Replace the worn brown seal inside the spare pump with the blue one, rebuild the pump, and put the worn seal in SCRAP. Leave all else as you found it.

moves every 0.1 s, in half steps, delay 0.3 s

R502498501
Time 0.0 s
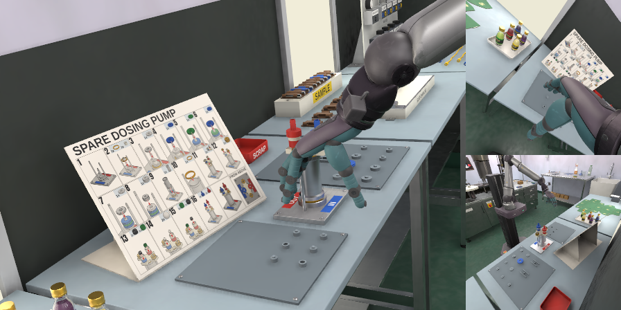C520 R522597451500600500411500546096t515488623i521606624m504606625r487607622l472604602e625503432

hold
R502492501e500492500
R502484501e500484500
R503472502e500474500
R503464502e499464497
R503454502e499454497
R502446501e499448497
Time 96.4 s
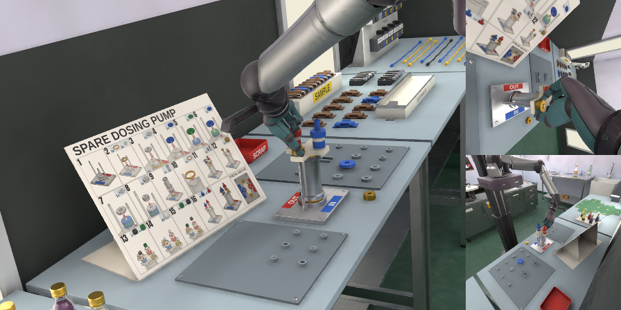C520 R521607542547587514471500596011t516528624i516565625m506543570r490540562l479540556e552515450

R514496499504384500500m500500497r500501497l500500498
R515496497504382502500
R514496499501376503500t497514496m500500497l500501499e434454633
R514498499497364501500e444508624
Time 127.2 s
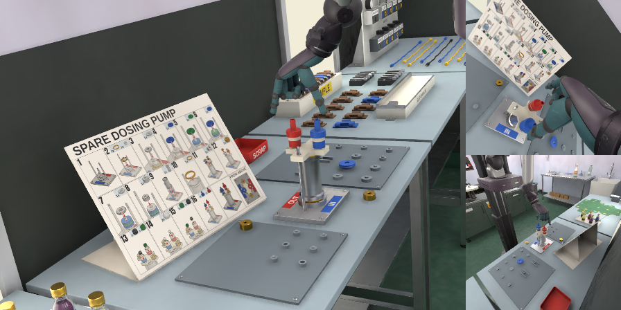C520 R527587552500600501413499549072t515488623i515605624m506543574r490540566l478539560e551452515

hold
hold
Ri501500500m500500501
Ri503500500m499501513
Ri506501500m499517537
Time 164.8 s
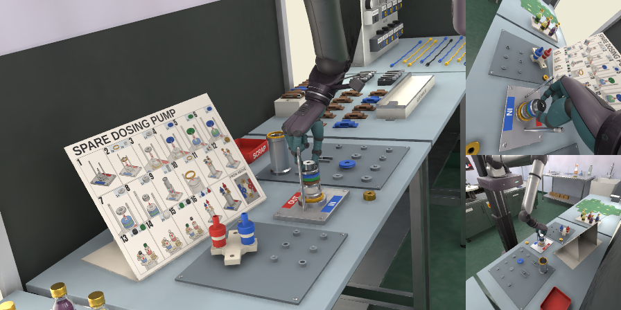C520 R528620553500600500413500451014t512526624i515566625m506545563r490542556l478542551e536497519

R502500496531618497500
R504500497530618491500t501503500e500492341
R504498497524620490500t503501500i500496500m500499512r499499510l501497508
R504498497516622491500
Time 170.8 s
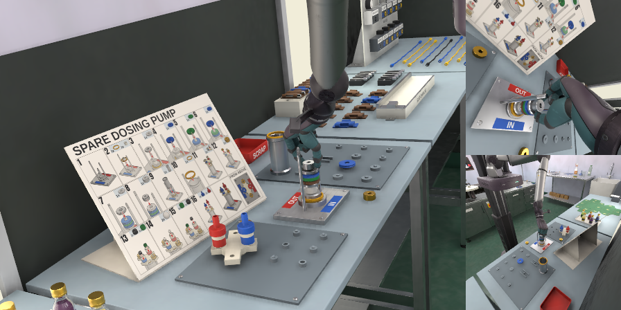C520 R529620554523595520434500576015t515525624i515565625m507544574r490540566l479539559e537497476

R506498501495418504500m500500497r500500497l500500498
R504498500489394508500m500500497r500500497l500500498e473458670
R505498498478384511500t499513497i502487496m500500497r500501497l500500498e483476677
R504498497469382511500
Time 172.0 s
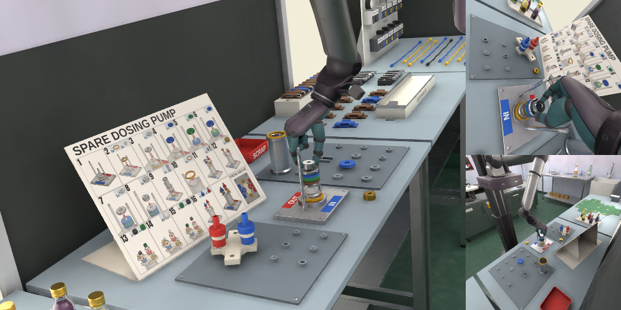C520 R527620553498600504407500462013t514526624i516562625m507545564r490542556l478540552e536496518

R508498498498496499500
hold
Rt505514497i502487496
R505500498500502500500t504511498i501490497
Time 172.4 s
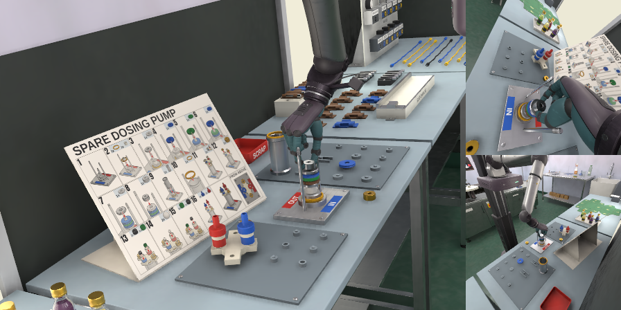C520 R528620553501600498418500443012t513527624i515564625m507545563r490542556l478541551e536499520

R506500497502514501500t502504499i501496499
R505500496505530503500t500499500i500501500
R504500493515560506500t500497500i500503500
R502500492523590508500t500496500i500503500e492462452
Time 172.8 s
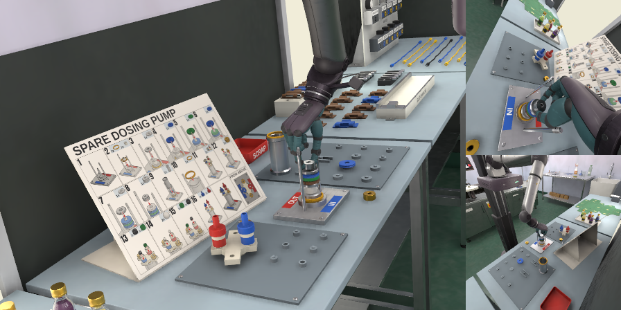C520 R528620553501600498418500443013t512527624i515565625m507545563r490542556l478541551e536499520

R499500493528610506500e489462424
R501500494531616501500
R502500496531618497500
R503500499530618491500t501501500e500494341
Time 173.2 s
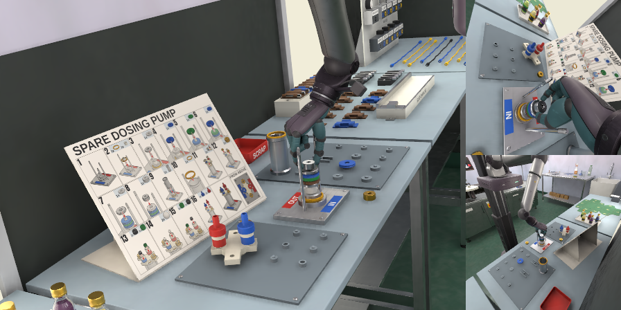C520 R528620552498600506404499474019t512523624i515568625m507545563r490542556l478541551e535494515

R504498500524620490500t504503500i501498500m499499511r500498510l501498509
R504498500517620489500t504508499i501493499m499498510r500498509l501498508
R502498496511608492500t503513498i501489497m500499504r500499504l501499503
R499500490504576497500t502515497i501487496m500500497r500500497l501500498
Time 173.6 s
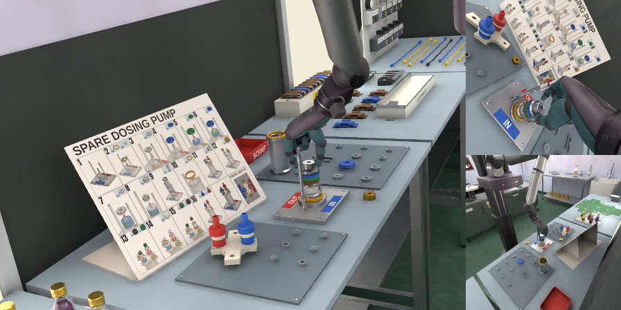C520 R527620553509597522407500537020t512522624i515569625m507545563r490542556l478541551e534492493

R497500489502540501500t502512497i501491497r500500497
R499500493499508502500t504512497i502488497m500500497r500500497l501500498
R500498496499480502500m500500497r500501497l500500498
R503498499496442503500m500500497l500500498e475452600
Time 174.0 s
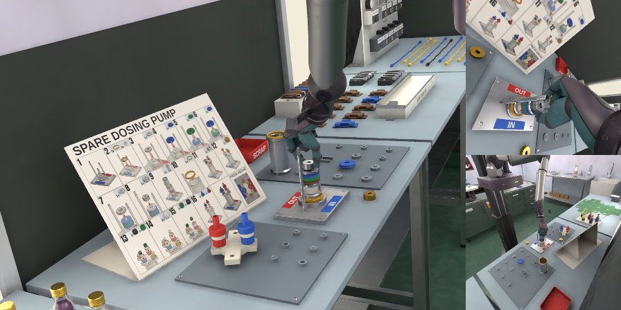C520 R529620553524595519439500579011t512528624i515564624m506543569r490540562l479539556e539498472

R504498497493410505500t504510498i502486496m500500497r500501497l500501498
R502498496486392508500
R503498495477386513500e489478683
R503498495469386511500t501512497i502489497m500501499r500501498l500501499
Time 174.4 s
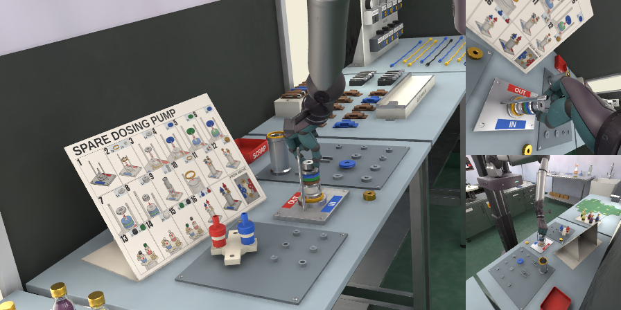C520 R529620554521595522428500569010t515528624i515564625m506543566r490541559l479539554e536494483

R505498496464386508500e508514643
R505498498463384500500
R506498497464380494500e511542584
R510498499471394491500
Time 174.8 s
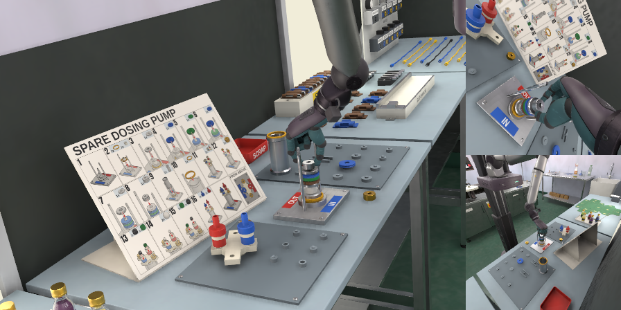C520 R528620554505598521402501522011t514527624i515562625m506544564r490542557l479541552e534491504

R511498497480424491500i502491497m500501499r500501500l500501499
R512498495489464494500t502506499i501495499
R511500492498502499500t500499500i500499500m500499500r500499500l500500501
R508500490510542503500t501496500i500501499m500499501r500499500l500499501
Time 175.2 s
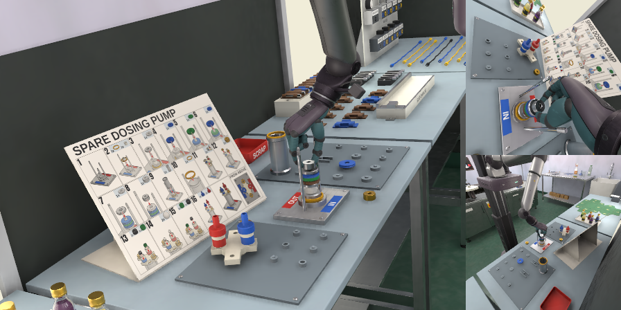C520 R527620553498600502411499454012t513526624i516562625m506544563r490542556l478541552e536497521

R505500491519580506500t501495500i500502499e493466462
R501500494527606505500e489464432
R502500496531616501500
R503502499533618498500
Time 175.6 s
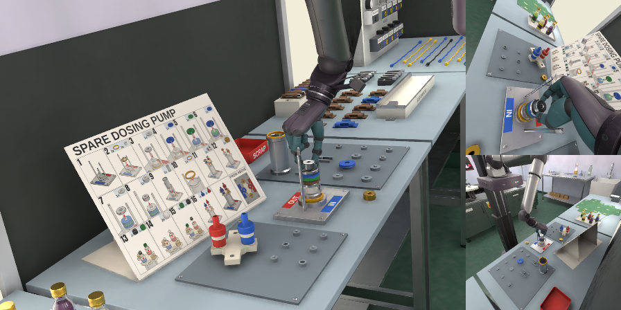C520 R528619552498600501410499456016t512524624i515565625m507544563r490542556l478541552e536495520

R503502499532618492500t501500500e495490347
R503500499528618490500t503501500i500498501m500499511r500498510l501498508
R505500498519620490500
R504500497512616491500t502503500i500501500
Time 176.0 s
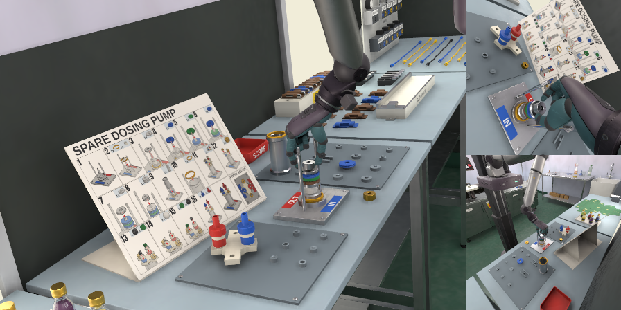C520 R527620553503598518401500516020t512521624i515566625m507544564r490542556l478541552e534491503

R502500492505586496500t502509499i501496498m500501501r500501501l501500501
R500500488501550498500t501514498i501490497m500500497r500500497l501500497
R500500491499518502500t501515497i501488497r500500497
R504500497499492502500t502512497i502488497m500500497r500500497
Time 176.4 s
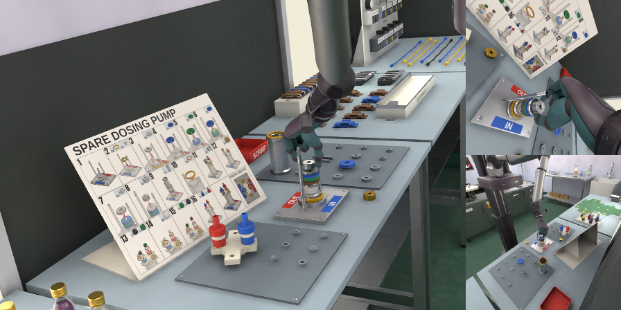C520 R528620554522595521430500572017t515522624i515566625m507543574r490540566l478539560e537496477

R507498499499454502500t503512497i502486496m500500497r500500497l501500497e480462583
R509498500495420504500m500500497r500500497e474454632
R507498499489396508500m500500497r500500497e477458672
R507498499478388511500t499512497m500500497r500500497l500500498
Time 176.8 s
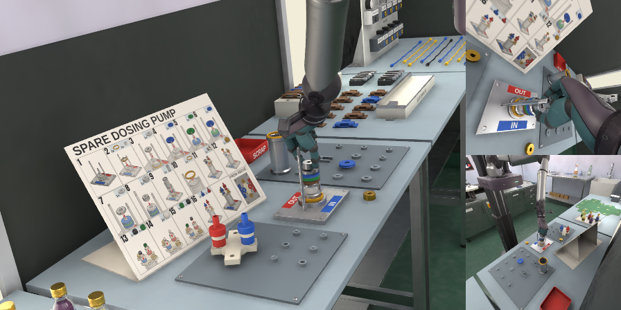C520 R528620553523595519437500578012t514527624i516565625m507543570r490540562l479539556e537496476

R505498498472388510500e501486683
R507498499467390507500t498513497i502489497m500500497r499501498l500501498e509508651
R506498501464388503500e512520620
R506498501465382497500
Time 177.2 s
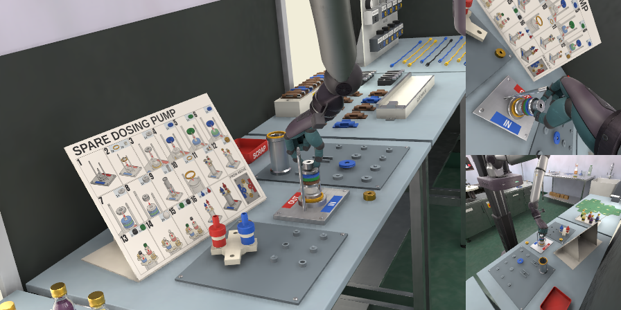C520 R528620554509597523406501534012t517526624i515563625m507543566r491540559l479539553e534490503

R508498502468386492500m500501499r500501499l500501499
R511498501477412492500e509534546
R511498501486448492500t500510498i501493498
R510500499496488498500t500502500i500498500m500499500l500499500
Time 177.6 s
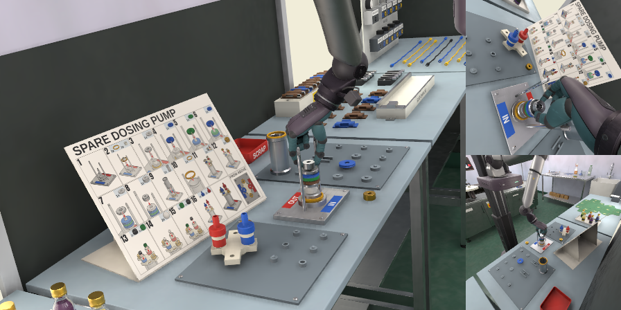C520 R527619553498600507404500472013t515525624i516562625m507543564r490540557l479540552e536494520

R506498497504526502500t501497500i500500499m500499501r500499501l500499501
R504500493515566506500t501495500i500502499e496476475
R501500494524596506500e490468447
R501500494529612505500
